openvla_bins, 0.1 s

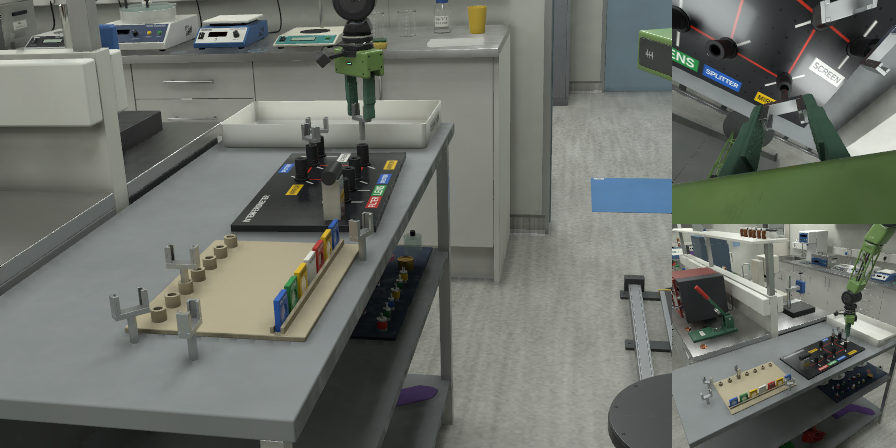R 53 -225 1994, 6 95 32, -57 -23 79, 47. Base. Camera 546, -6 -95 -32

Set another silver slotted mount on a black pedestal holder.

128 131 129 128 128 128 91 128 128 128
